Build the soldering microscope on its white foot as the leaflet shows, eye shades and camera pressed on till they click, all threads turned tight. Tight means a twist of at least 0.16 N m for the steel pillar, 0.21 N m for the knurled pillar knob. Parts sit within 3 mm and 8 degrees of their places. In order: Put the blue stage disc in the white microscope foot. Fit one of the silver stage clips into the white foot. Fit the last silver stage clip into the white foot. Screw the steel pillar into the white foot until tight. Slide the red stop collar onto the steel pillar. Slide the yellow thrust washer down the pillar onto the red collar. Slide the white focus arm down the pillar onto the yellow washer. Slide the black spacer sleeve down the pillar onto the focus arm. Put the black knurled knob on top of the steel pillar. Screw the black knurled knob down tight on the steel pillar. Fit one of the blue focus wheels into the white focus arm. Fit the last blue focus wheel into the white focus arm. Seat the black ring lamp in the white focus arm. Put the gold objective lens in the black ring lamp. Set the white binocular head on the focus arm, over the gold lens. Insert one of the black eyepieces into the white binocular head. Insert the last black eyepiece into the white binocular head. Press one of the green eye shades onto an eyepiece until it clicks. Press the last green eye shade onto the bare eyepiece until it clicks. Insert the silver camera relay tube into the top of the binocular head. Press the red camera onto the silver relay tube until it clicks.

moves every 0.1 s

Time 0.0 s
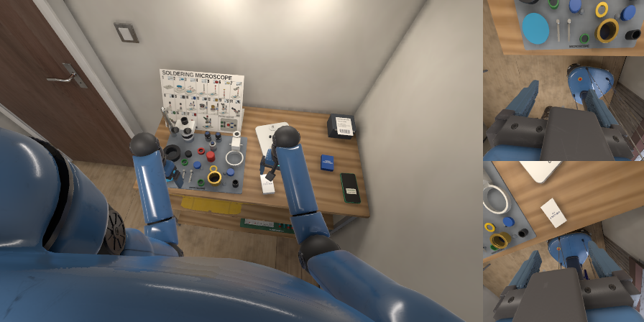C559 R529689347500600500596500471094e544645270 L427689340500600500596500471094e448654267

hold
R503501490 L500500500502500501500
R507503475 L500500501506500502500
R510505461501500500500 L496506505506500501500
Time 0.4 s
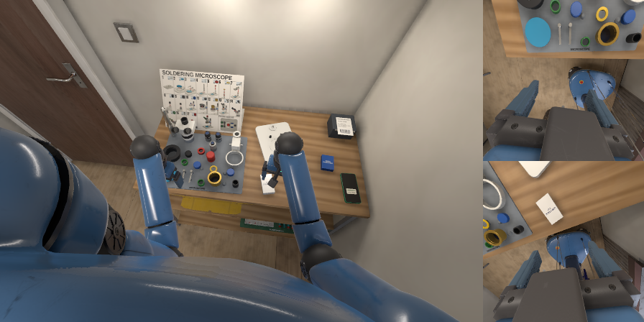C559 R531690339500600500596500471094e546647264 L427689340498600505596503471094e449654264

R513506452 L491515510502501500500
R514507449 L486524516
R514508450500500499500 L483531521499501500500
R513508451 L481534524498501500500
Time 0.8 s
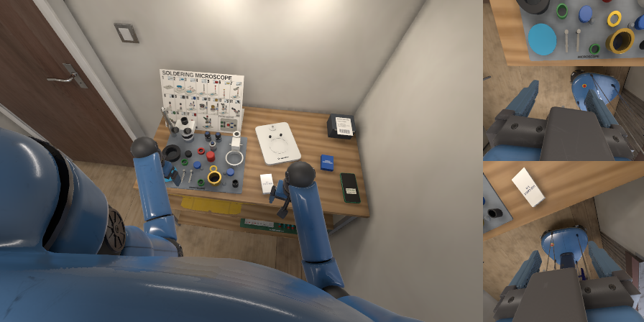C559 R537693318501600502596500471094e550654243 L421701349499600504595502470094e446654270

R513508451500500500500 L480535525498502500500
R514508450 L480535524499502500500
R514507448501500500500 L481534523499501500500
R514507448 L481534522499501500500
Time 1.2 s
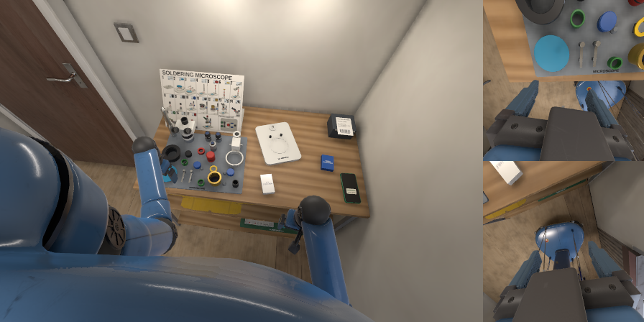C559 R543696295500600503596501471094e554654218 L412717359500600501595501467094e441652282

R514507449500500499500 L480534523499502500500
R514508450500500499500 L483532520
R514508450 L488529515500501500500
R513507450 L493520508
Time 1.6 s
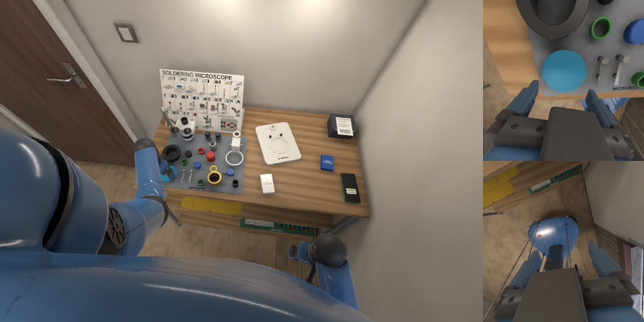C559 R550699272501600503596500471094e556647193 L405731366500600500594500465094e435646296

R514507449501500499500 L497508503
R514507449
R514507451
R512506458
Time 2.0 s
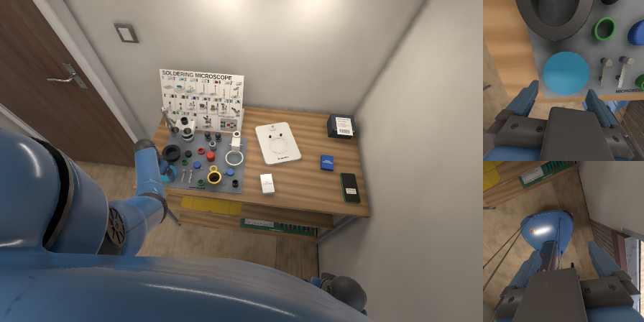C559 R556703251501600504596500471094e546633172 L405732367500600501594500465094e433645298

R508504468
R505502481
R502501492500500500500
hold
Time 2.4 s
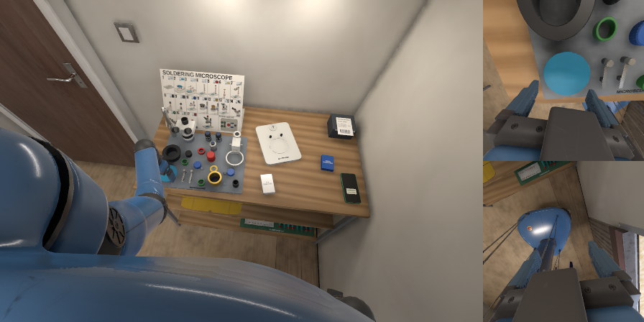C559 R558703243501600505596500471094e525626170 L405732367500600500594500465094e435645297

hold
hold
hold
hold
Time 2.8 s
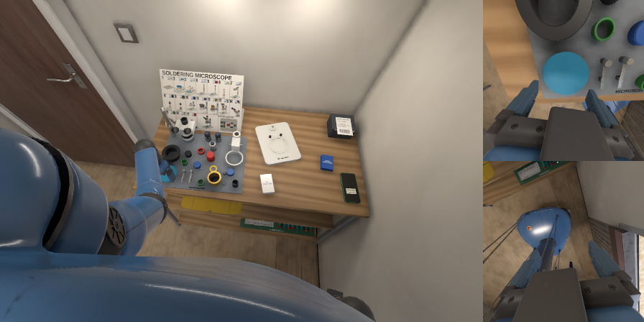C559 R558704243501600505596500471094e524626170 L405732367500600501594500465094e434646298

hold
hold
hold
R501500499
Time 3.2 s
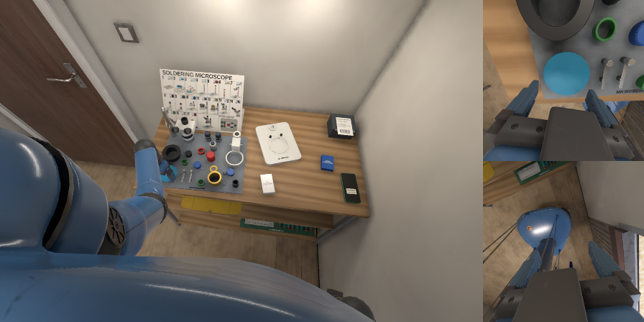C559 R558703243501600505596500471094e525626170 L405732367500600500594500465094e434645297

hold
L501500500
L501506502499499500500
L502511504
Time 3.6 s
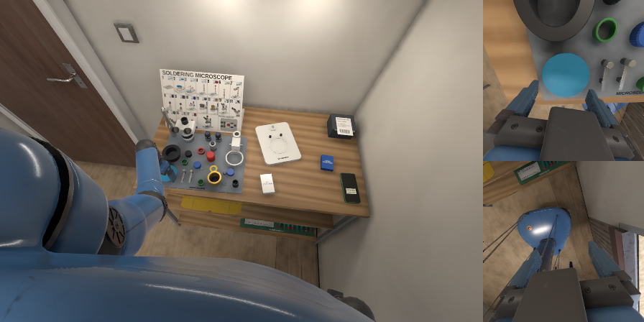C559 R558704243501600505596500471094e523626170 L405734368500600500594500466094e434645299

L503508508
L504503510
L505500511
L505499510
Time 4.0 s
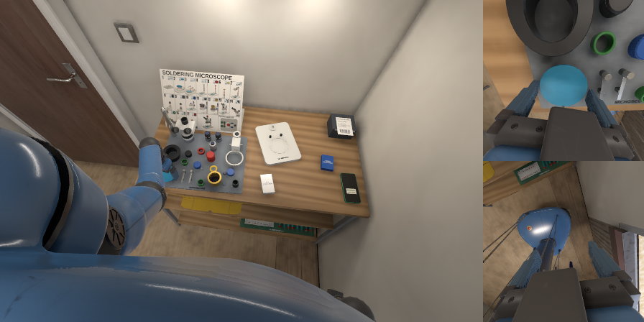C559 R558704243501600505596500471094e523626170 L407736372500600499594500466094e433642304

hold
hold
L500500500
L500500500500500500485
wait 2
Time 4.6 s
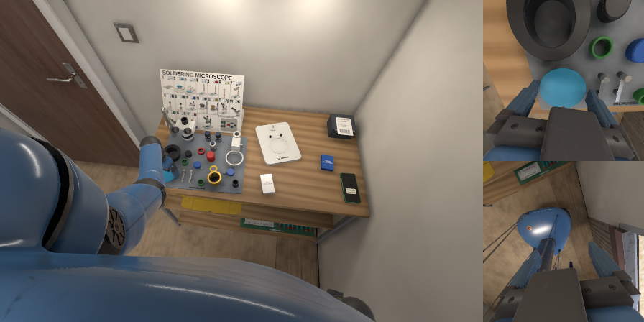C559 R558704243501600505596500471094e523626170 L408736373500600499594500466094e433641306

hold
hold
hold
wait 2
L505485500
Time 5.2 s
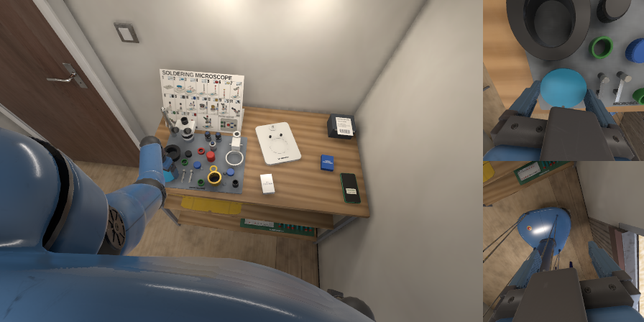C559 R558704243501600505596500471094e523626170 L408735373500600499594500466088e433641306

L512472499
L528474496500501500500
L544480494499502500500
L551483493499502500500
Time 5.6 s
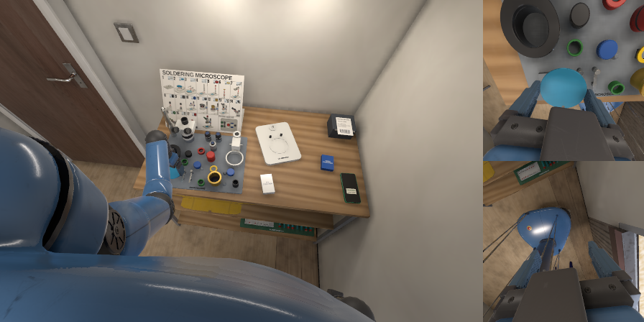C559 R558704243501600505596500471094e524626170 L419725372499600500594500465088e440647297

L551485494500502499500
L551485494500502499500
L551485494
L550485493499502499500
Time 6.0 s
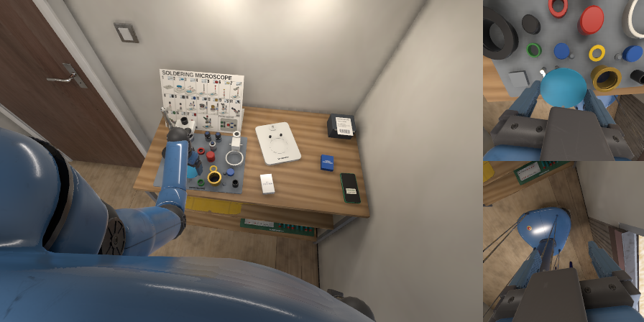C559 R558704243501600505596500471094e523626170 L442718369500600500593500463088e447650290

L551485493
L551485494500502500500
L551485494500502500500
L551485494
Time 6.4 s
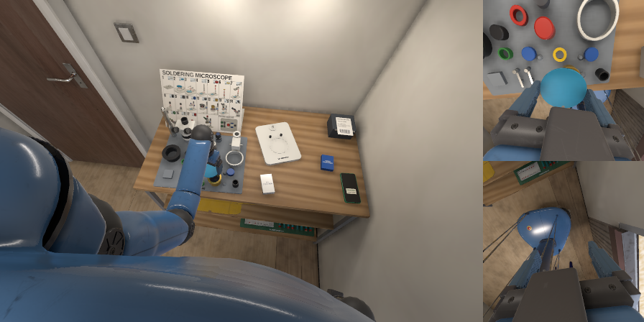C559 R558704243501600505596500471094e523626170 L464711367499600499592500460088e453650288

L550484494500502499500
L550484494
L550484494500502499500
L550485494
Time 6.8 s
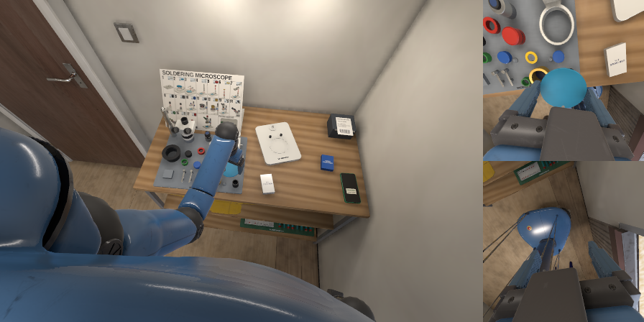C559 R558704243501600505596500471094e523626170 L487704364500600500591500458088e460649289

L548486494499501500500
L538488495499502500500
L526491497
L513495498
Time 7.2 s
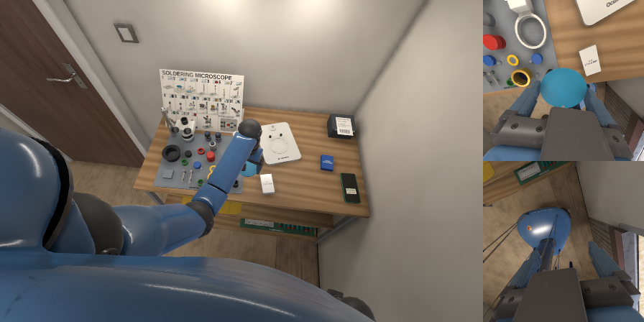C559 R558704243501600505596500471094e523626170 L504699362500600499590500456088e466647292

L504498500
hold
hold
hold
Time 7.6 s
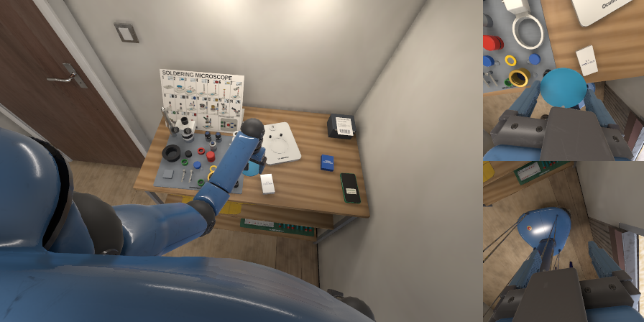C559 R558704243501600505596500471094e524626170 L505698362500600499590500456088e467647293

B503499501
B508496503
B514493506
R501500502500500500500 B519491508
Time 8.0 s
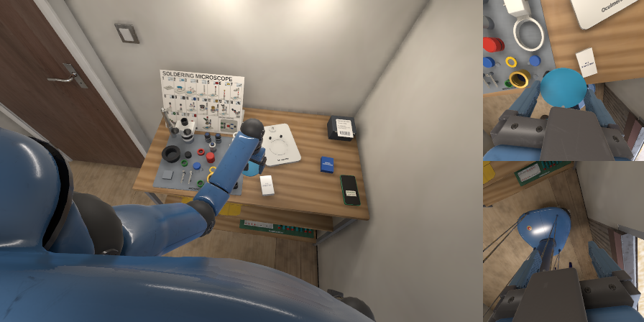C558 R559703243502600505596500471094e524626171 L505698363500600499590500456088e468647294

B525489510
B529487512
B532486514
B535485515
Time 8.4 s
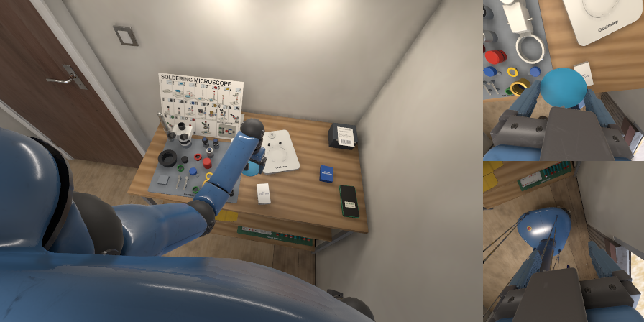C559 R558703243501600505596500471094e524626170 L505698362500600499590500456088e467647293

B538484516
B539483517
B540482517
B540482516
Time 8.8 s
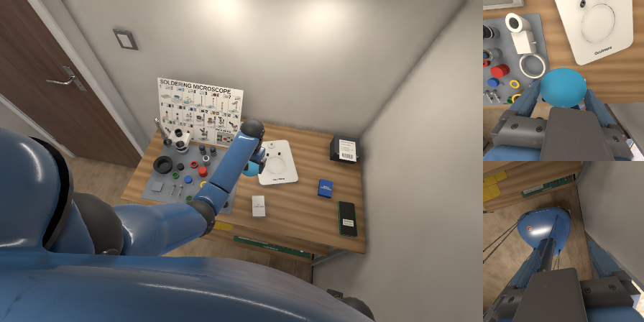C559 R558703243502600505596500471094e524626170 L505698362500600499590500456088e467647293

B539483516
B536484516
B533485514
B530487513
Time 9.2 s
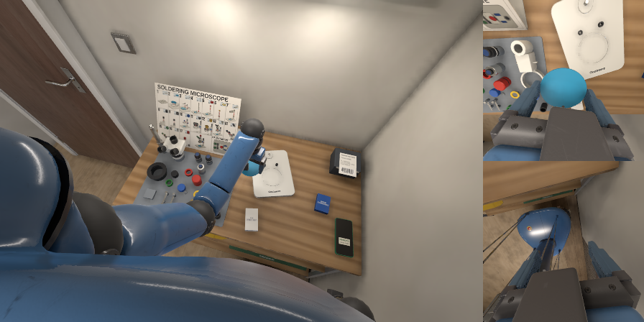C559 R558704242501600505596500471094e524626169 L505699362500600499590500456088e466647292

B527489511
B522490509
B516492507
B510495505
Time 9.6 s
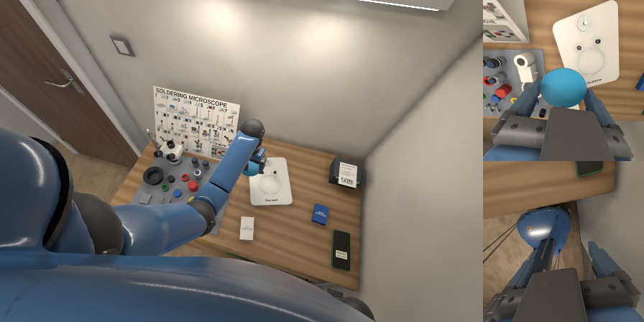C559 R558704242501600505596500471094e524626169 L505699362500600499590500456088e466647292

B505498502
hold
hold
hold
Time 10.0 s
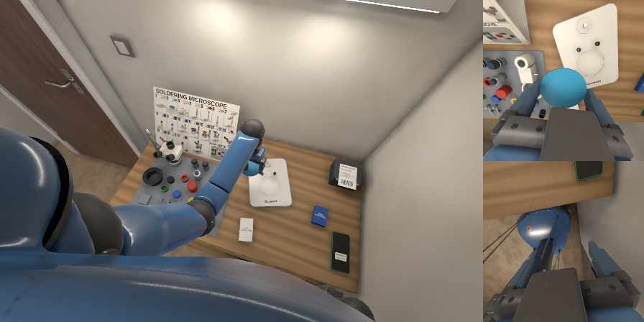C559 R558703243501600505596500471094e524626170 L505698362500600499590500456088e467647293

hold
hold
R501501501 L501501501
R500505500e500505500 L500505500e500505500
